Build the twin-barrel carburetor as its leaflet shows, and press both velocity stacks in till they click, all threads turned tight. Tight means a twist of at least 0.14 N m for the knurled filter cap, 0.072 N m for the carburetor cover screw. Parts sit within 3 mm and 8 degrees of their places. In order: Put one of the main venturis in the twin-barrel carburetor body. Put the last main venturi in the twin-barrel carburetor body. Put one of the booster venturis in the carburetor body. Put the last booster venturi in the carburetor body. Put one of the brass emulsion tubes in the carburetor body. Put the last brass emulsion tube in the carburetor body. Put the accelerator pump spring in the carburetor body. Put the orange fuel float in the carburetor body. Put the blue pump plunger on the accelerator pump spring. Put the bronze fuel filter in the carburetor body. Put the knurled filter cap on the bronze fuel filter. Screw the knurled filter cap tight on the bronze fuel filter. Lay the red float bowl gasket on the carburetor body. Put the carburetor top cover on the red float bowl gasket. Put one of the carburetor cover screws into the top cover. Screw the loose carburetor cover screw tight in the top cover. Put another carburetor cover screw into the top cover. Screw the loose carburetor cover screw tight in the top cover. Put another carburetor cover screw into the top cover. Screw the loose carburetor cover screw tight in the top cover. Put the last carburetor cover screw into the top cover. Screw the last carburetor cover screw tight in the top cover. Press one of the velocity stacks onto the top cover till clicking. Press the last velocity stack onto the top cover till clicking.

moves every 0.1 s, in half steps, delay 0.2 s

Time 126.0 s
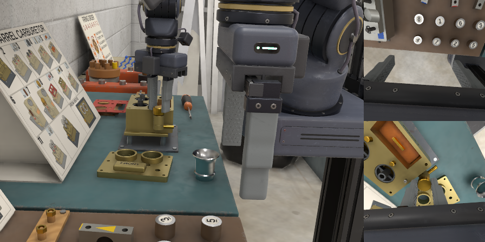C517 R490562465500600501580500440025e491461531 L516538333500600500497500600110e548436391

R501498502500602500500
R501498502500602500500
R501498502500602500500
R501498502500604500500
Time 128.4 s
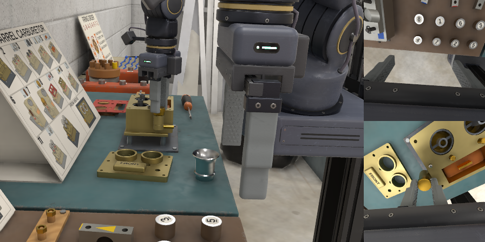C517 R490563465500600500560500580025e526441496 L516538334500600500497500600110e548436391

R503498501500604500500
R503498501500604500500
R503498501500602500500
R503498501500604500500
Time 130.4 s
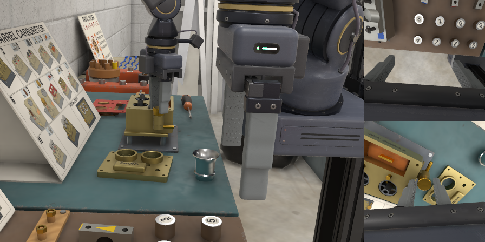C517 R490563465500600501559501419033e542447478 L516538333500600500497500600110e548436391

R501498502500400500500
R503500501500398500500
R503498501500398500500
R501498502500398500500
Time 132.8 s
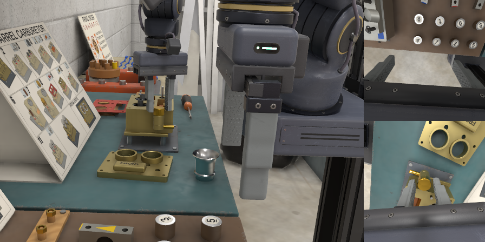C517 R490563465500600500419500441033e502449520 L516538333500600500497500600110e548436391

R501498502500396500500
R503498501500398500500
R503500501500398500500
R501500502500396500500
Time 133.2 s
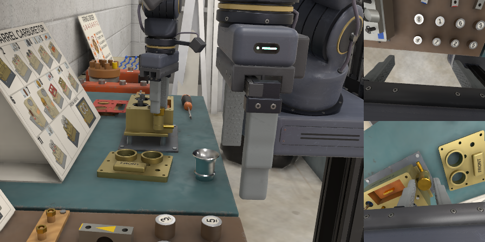C517 R490563465500600500484500401033e497454525 L516538333500600500497500600110e548436391

R501498502500398500500
R503498501500398500500
R503500503500396500500
R503500503500418500500
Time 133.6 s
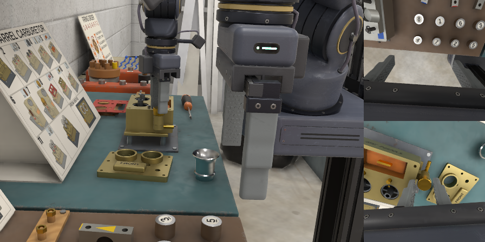C517 R490562465500600501559501419033e492459529 L516538333500600500497500600110e548436391

R501498502500464500500
hold
hold
R503500501
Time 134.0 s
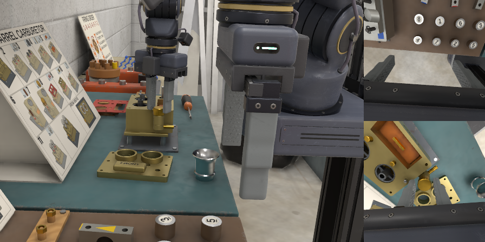C517 R490562465500600501584501446033e490462531 L516538333500600500497500600110e548436391

hold
hold
hold
R503500503
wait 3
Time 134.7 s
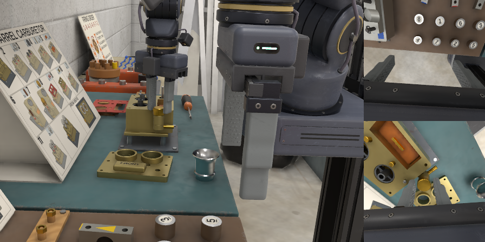C517 R490563465500600501584501446033e490462531 L516538333500600500497500600110e548436391

R501498502498500501492
hold
hold
hold
R501500502500500500492
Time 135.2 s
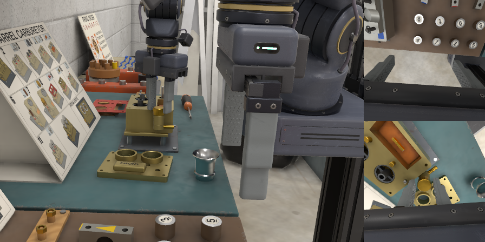C517 R490563465500600500584500446027e490461531 L516538333500600500497500600110e548436391

hold
hold
R503500501500500500492
R503500501500524500500
R503500501500566500500
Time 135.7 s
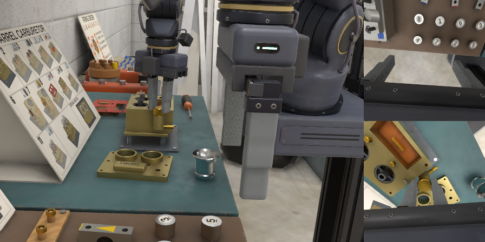C517 R490563465500600500584500446025e490461531 L516538333500600500497500600110e548436391

R503500501500594500500
R501500502500604500500
R501500502500602500500
R501500502500602500500
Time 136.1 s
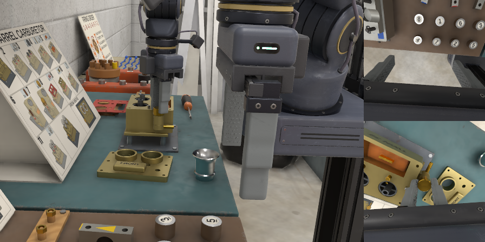C517 R490563465500600500537500407025e494457528 L516538333500600500497500600110e548436391

R501500502500604500500
R501500502500604500500
R502500504500606500500
R502500504501604502500
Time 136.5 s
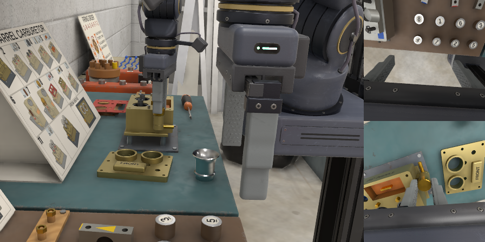C517 R490563465501600500461500408025e498452523 L516538333500600500497500600110e548436391

R502500504501602502500
R502500504500602500500
R502500504500606500500
R502500504500602500500
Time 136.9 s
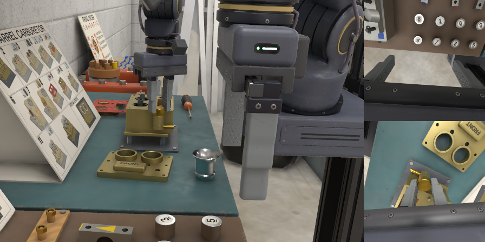C517 R490563465501600500406500465025e504447518 L516538333500600500497500600110e548436391

R502500506502602499500
R502500506502604499500
R504500505502604499500
R504500505500602500500
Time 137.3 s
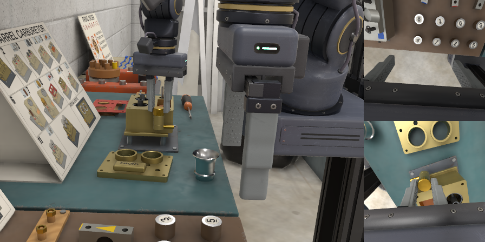C517 R490563465500600499409501542025e510444511 L516538333500600500497500600110e548436391

R504500505500602500500
R504500505502602499500
R504500505502602499500
R503500503500604500500
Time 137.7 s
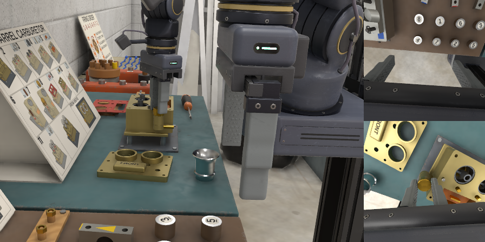C517 R490563465500600499465500594025e517442504 L516538333500600500497500600110e548436391

R503498503500602500500
R505498502500602500500
R505498502500602500500
R505498502499604498500
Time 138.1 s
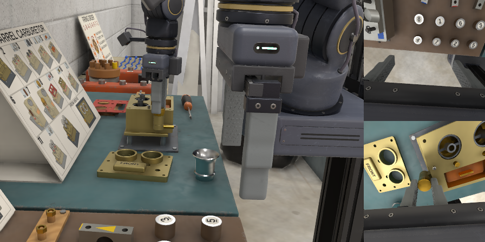C517 R490563465499600500542500591025e524441497 L516538333500600500497500600110e548436391

R505498502499604498500
R504498500500604500500
R503498501500604500500
R503498501500602500500
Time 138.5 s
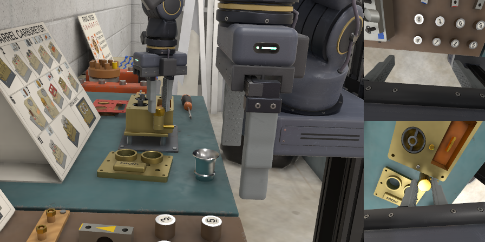C517 R490563465500600500594500533025e531442490 L516538333500600500497500600110e548436391

R503498501500606500500
R503500501500604500500
R503500503500602500500e528516469
R503500503500604500500
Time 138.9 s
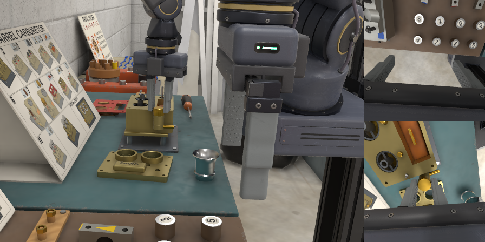C517 R490563465500600500590500456026e538445482 L516538333500600500497500600110e548436391

R503500501500580500500
R501500502501540502500
hold
hold
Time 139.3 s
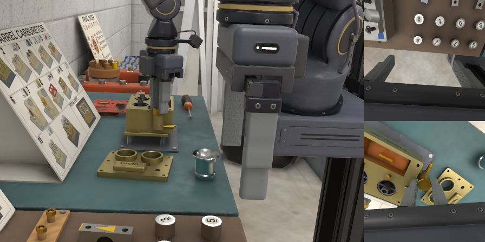C517 R490563465500600500553500416025e543447477 L516538333500600500497500600110e548436391

R503500501500500500510
R503500501500500500508
hold
hold
hold
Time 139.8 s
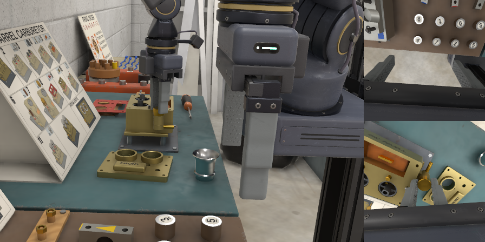C517 R490563465500600500553500415035e543447477 L516538333500600500497500600110e548436391

hold
R502496504
R502484504
R501474502
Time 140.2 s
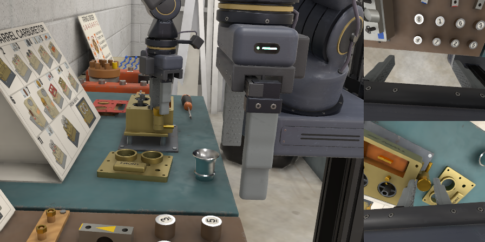C517 R490563465500600500553500415033e543447477 L516538333500600500497500600110e548436391

R501480502
hold
hold
hold
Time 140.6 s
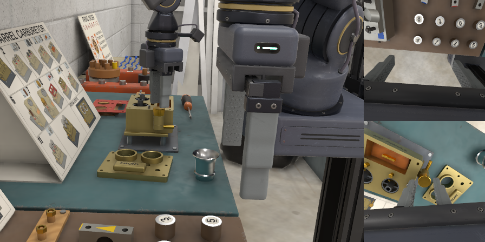C517 R490559465500600500553500415033e545446478 L516538333500600500497500600110e548436391

R503498501500470500519
R503498501500438500500
R501496502500428500500
R501496502500428500500
R501498502498428501500
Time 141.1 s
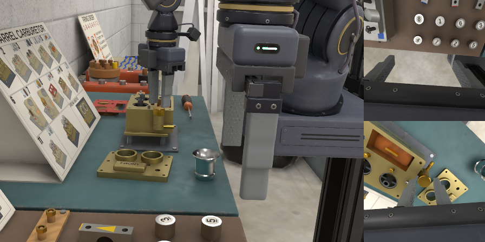C517 R490559465500600500576500435034e541444482 L516538333500600500497500600110e548436391

R502496504498432501500
R499482509500448500500
R496470517500466500500
R493474529500470500500
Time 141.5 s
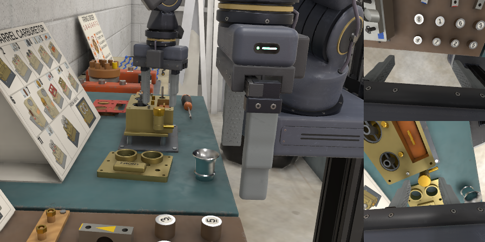C517 R490558466500600500598500481052e538440488 L516538333500600500497500600110e548436391

R488480540500466500500
R486486549500464500500
R483492557500462500500
R479498565500462500500
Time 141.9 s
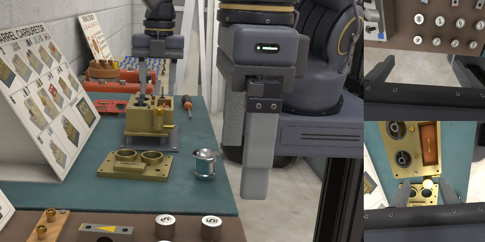C517 R487553472500600500600500507052e535436497 L516538333500600500497500600110e548436391

R476502573500464500500
R475504580500464500500
R472508583500464500500
R470512588501462502500
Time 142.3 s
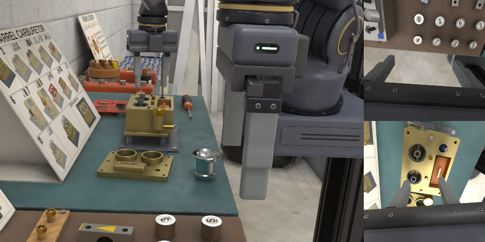C517 R482553487500600500594500535052e528434508 L516538333500600500497500600110e548436391

R470514590501462502500
R469516593500464500500
R469520597502462499500
R467520594501462502500
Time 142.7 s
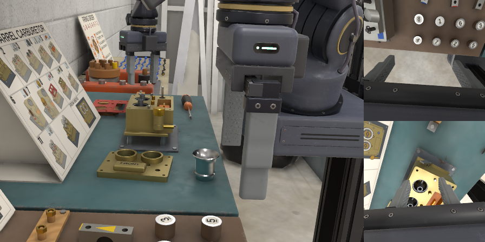C517 R475556506500600500580500560052e520435521 L516538333500600500497500600110e548436391

R469520591501462502500
R470522590500464500500
R471522588500464500500
R473524585500462500500
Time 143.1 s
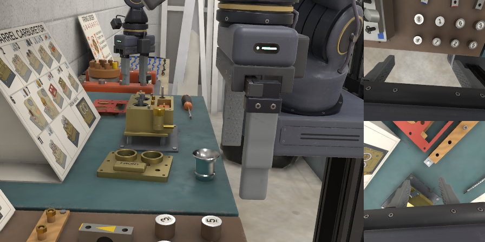C517 R468561526500600500559500581052e513439535 L516538334500600500497500600110e548436391

R475522580500462500500
R477522575501462502500
R477522566501462502500
R482520555500464500500
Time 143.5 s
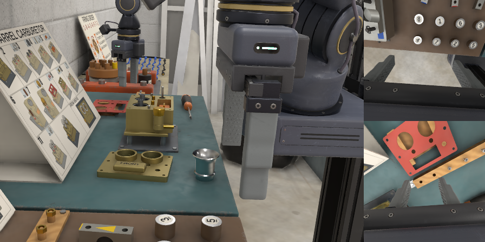C517 R462566545500600499534500594052e507445547 L516538334500600500497500600110e548436391

R484518550500464500500
R488516540501468502500
R493514529501474502500
R496508517500486500500
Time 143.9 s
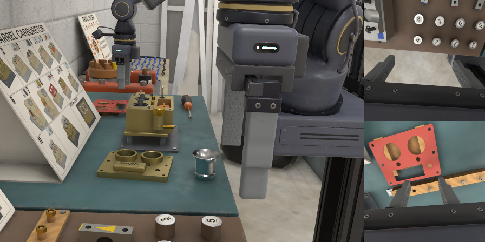C517 R457571556500600500507500600052e504450555 L516538334500600500497500600110e548436391

R498502505500496500500
hold
hold
hold
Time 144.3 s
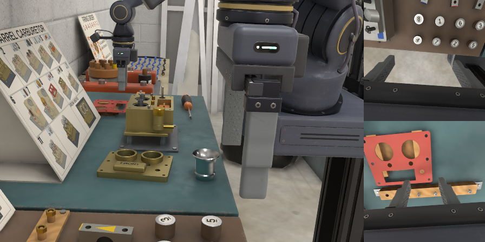C517 R456572559500600500497500600052e504451557 L516538334500600500497500600110e548436391

hold
hold
hold
R502498499
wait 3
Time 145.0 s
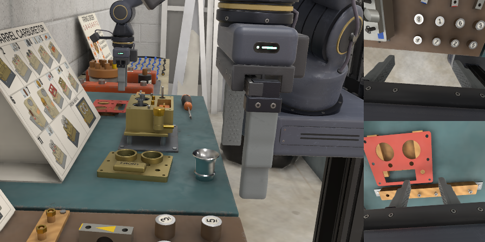C517 R456572559500600500497500600052e504451557 L516538334500600500497500600110e548436391

R501518502
R501536502
R502542499500502500500
R502538499
R501532502
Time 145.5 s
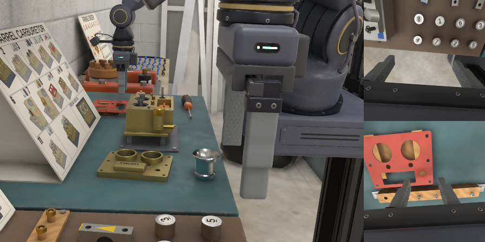C517 R456577559500600500497500600052e500455557 L516538334500600500497500600110e548436391

R501524502
R503512501
hold
hold
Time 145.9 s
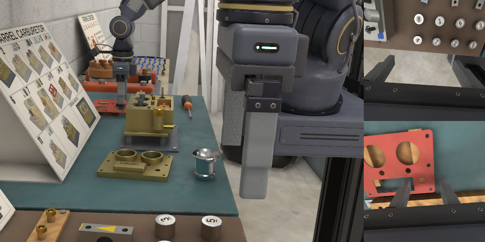C517 R456584559500600500498500600052e497459557 L516538334500600500497500600110e548436391

hold
R500498500500500500494
hold
R503500501500500500494
hold
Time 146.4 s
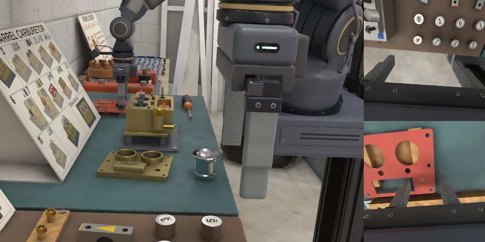C517 R456584559500600500498500600052e497458557 L516538334500600500497500600110e548436391

R503500501500500500494
R501498502500500500494
hold
R503498501500500500494
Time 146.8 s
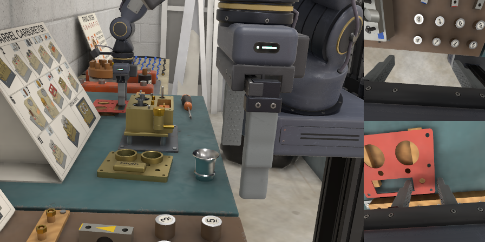C517 R456584559500600500498500600046e497459557 L516538334500600500497500600110e548436391

R502500499500500500494
hold
hold
hold
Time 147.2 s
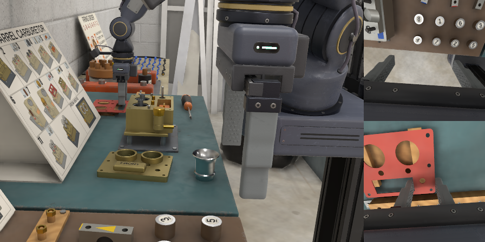C517 R456584559501600500498500600040e497459556 L516538334500600500497500600110e548436391

hold
hold
R503496501
R503480501
R504462500
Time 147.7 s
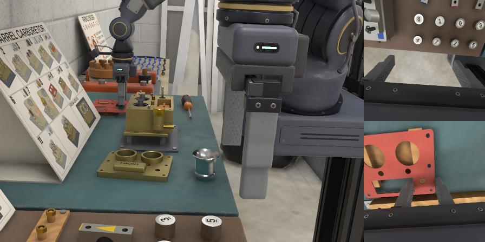C517 R456584559501600500498500600040e497458556 L516538334500600500497500600110e548436391

R511448495
R518434490
R534428482
R548424474
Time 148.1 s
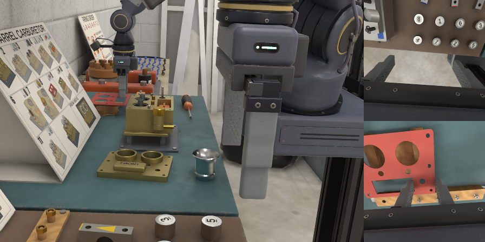C517 R458575558500600500498500600040e504451556 L516538334500600500497500600110e548436391

R558432463
R566440455
R569450447
R569460441
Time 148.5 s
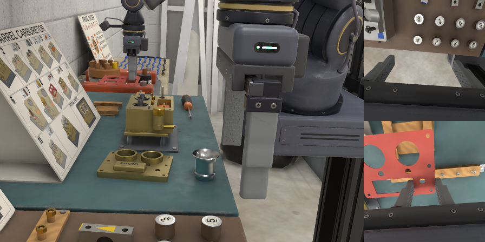C517 R468559551500600500498500600040e519438553 L516538334500600500497500600110e548436391

R568468435
R568474429
R560482421
R553490415
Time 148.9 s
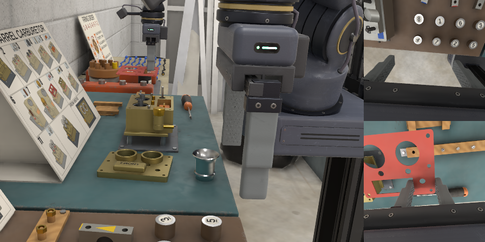C517 R483551537500600500498500600040e532431550 L516538334500600500497500600110e548436391

R542498413
R529502414
R516508420
R504512427
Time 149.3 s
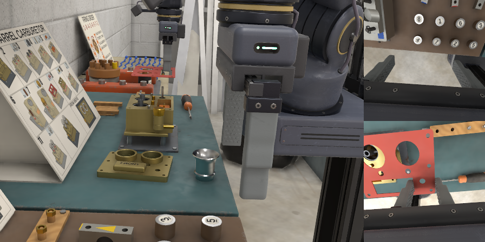C517 R493549519500600501498499600040e534429543 L516538333500600500497500600110e548436391

R494514440
R489514453
R491518469
R493518483
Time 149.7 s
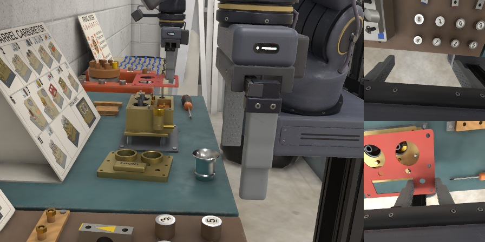C517 R493552503501600501498499600040e527431533 L516538333500600500497500600110e548436391

R497510493
R500502500
hold
hold
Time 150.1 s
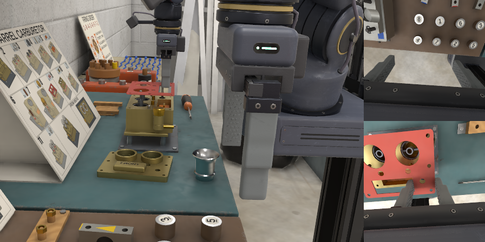C517 R492555499501600500498500600040e524432530 L516538333500600500497500600110e548436391

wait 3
R501498502
hold
hold
R502512504
R501524502
R501524502
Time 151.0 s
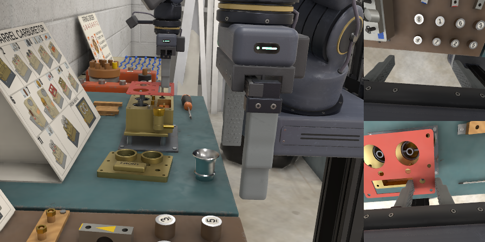C517 R492556500500600500498500600040e524433530 L516538333500600500497500600110e548436391

R501518502
R503510503
hold
hold
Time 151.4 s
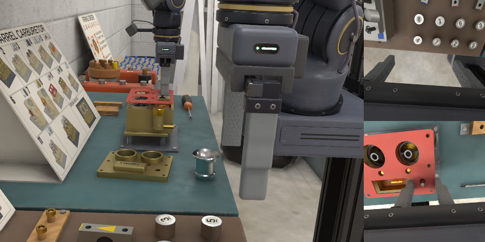C517 R492561500501600500498500600040e521434527 L516538333500600500497500600110e548436391

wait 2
R501502502
R501504502
R501506502
R503506501
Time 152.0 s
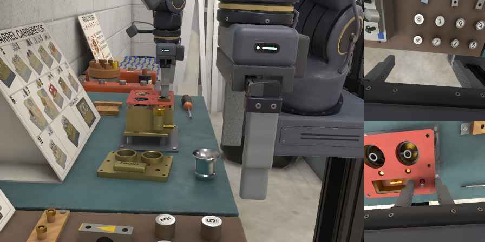C517 R492561500501600500498500600040e520435527 L516538333500600500497500600110e548436391

R503506501
R503504501
hold
hold
